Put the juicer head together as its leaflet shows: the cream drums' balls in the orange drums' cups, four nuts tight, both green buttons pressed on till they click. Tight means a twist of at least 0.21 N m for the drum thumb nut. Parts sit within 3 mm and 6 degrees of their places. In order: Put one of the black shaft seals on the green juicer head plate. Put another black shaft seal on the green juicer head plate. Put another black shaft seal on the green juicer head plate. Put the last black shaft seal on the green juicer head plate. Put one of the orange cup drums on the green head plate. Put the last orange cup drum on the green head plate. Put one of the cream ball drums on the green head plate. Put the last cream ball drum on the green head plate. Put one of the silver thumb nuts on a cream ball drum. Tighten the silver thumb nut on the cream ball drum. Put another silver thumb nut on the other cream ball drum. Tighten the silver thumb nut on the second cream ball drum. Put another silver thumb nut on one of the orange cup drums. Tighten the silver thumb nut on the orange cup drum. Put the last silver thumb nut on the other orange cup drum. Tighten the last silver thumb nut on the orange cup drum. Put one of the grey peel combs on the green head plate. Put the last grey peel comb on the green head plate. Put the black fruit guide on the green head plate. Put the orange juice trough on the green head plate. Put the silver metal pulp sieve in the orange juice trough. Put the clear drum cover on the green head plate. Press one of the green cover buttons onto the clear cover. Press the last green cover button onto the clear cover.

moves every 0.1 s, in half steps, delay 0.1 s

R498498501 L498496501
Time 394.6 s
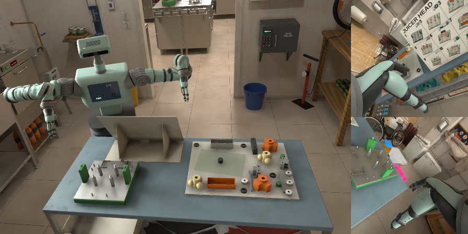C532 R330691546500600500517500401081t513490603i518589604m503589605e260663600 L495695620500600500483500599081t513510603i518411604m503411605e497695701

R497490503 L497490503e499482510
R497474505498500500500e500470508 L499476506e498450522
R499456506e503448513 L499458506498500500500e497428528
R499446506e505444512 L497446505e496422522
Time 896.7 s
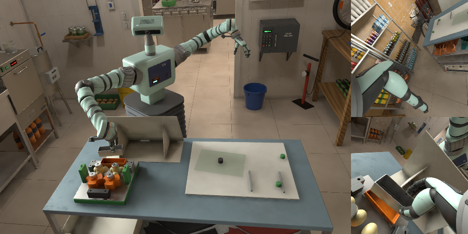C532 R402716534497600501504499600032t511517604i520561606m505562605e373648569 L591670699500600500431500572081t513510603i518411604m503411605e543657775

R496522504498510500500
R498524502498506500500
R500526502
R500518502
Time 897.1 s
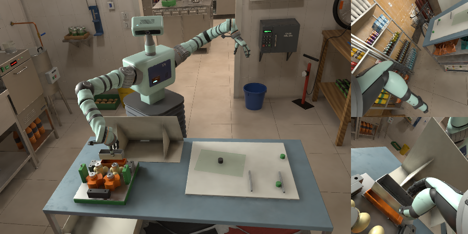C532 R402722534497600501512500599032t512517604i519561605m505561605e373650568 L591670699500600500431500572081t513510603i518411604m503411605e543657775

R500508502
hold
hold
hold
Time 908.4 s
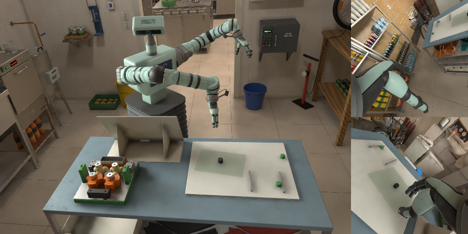C532 R533710563501600500487500401036t513515604i520563606m506564605e466643582 L596668694501600499434501575081t513510603i518411604m503411605e552657770

B541540441
B543542437
B543541437
B540539441
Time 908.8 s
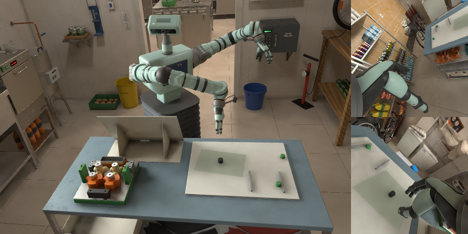C532 R537710548500600500470500404036t513515604i520563606m506564605e472643578 L622670666500600499448500585081t513510603i518411604m503411605e590657749

B535534449
B528527459
B518519473
B508509487
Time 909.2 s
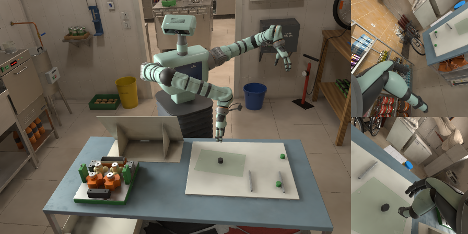C532 R536711533500600500456500410036t513515604i520563606m506564605e476643573 L639670636500600500462500592081t513510603i518411604m503411605e620657724

hold
hold
hold
hold
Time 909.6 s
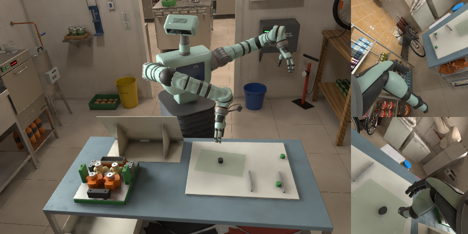C532 R535710532500600500454500411036t513515604i520563606m506564605e476642573 L640669632500600500464500593081t513510603i518411604m503411605e624657720

hold
hold
hold
hold
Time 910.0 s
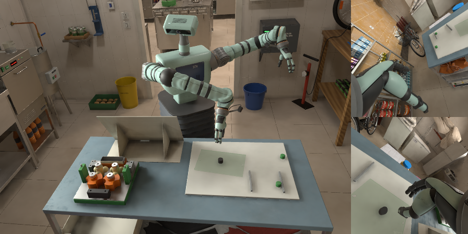C532 R536711531500600500454500411036t513515604i520563606m506564605e477643573 L640670632500600500464500593081t513510603i518411604m503411605e624657720

hold
R496518501
R499542503
R499556503
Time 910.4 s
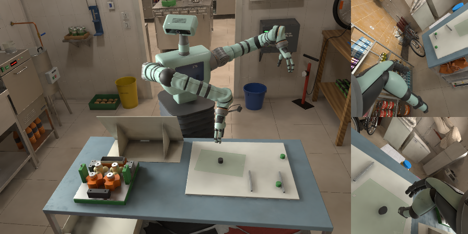C532 R535712532500600500454500411036t513515604i520563606m506564605e477644573 L639669632500600500464500593081t513510603i518411604m503411605e623657720

R497560503
R495556504
R495546504499498498500
R496534501
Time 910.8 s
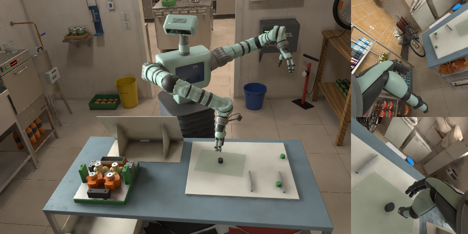C532 R535725532500600500454500411036t513515604i520563606m506564605e479652572 L640670632500600500464500593081t513510603i518411604m503411605e624657720

R497526503
R499516503
R498508501
hold
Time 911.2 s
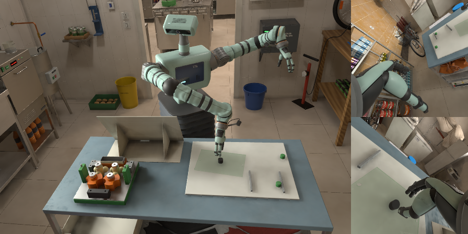C532 R535732532500600500454500411036t513515604i520563606m506564605e480656572 L640670632500600500464500593081t513510603i518411604m503411605e623657720

hold
hold
hold
hold
R496496501
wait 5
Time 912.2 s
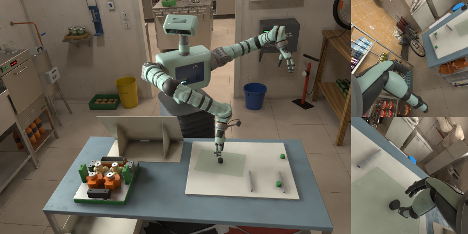C532 R535732532500600500455500411036t513515604i520563606m506564605e480656572 L640670632500600500464500593081t513510603i518411604m503411605e624657720

R498516501
R498536501501500502500
R498542501
R499542503
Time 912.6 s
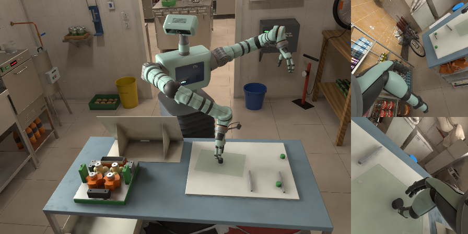C532 R535738532499600500454500411036t513515604i520563606m506564605e481659572 L640670632500600500464500593081t513510603i518411604m503411605e624657720

R496534501
R496522501
R496510501
hold
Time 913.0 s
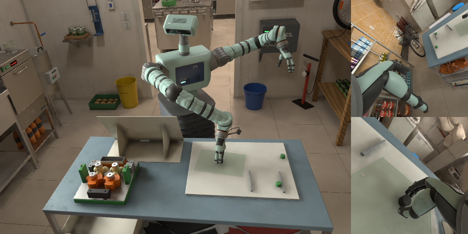C532 R535745532499600500455500411036t513515604i520563606m506564605e482665573 L640670632500600500464500593081t513510603i518411604m503411605e624657720

hold
Rt500502500i500495499m500498500
Rt500505500i500493499m500495500
hold
Ri500495500m500496500
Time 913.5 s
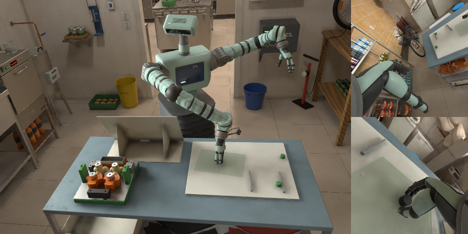C532 R535745532499600500455500411031t513517604i520559605m506562605e482666573 L640670632500600500464500593081t513510603i518411604m503411605e624657720

Rt500503500i500496500m500496500
Rt500503500i500501500m500496500
Rt500503500m500496500
Rt500499500m500496500
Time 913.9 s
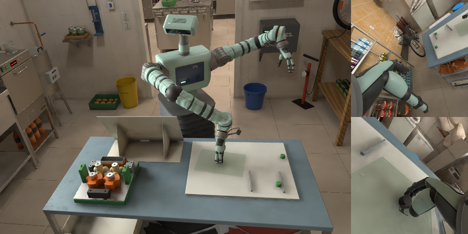C532 R535745532500600500454500411023t513521604i520556605m505557605e482666573 L640670632500600500464500593081t513510603i518411604m503411605e624657720

Rt499500500i500499500m499500500
Rt500506499i500497500m500498499
R499496503t501509498i499495499m500497498
R499492503
R498484501t501509498i499496499m500496499
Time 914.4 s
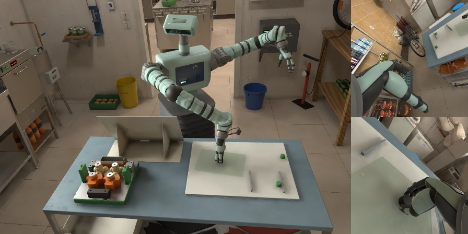C532 R535745532499600500454500411021t513522604i520556605m505555605e482666573 L640670632500600500464500593081t513510603i518411604m503411605e624657720

R496478501t501510497i500495498m500495498
R496474501t501511497i500494498m500494498
R496472501t501512497
R498474501t501514496i499493498m499493497
